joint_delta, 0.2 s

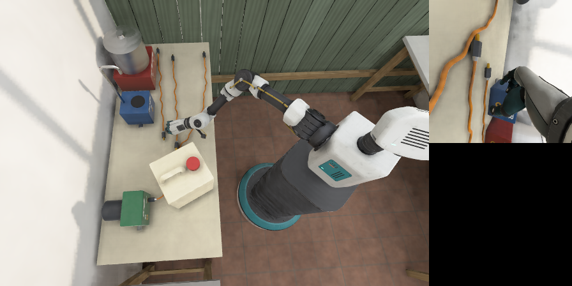R joints -47 78 78 -23 -31 73, 307 -740 895, -6 -77 -63, 100 -9 1, 40, tips 15 9 125, 15 83 126, 7 44 74, -10 40 66, -21 39 59. Torso joints 396. Base. Camera 529 -202 2021, -26 -24 -93, -70 71 2

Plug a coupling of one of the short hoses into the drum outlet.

R523510520663518431488t500509500i500489500m500500500r500500499l500500499 B500500500
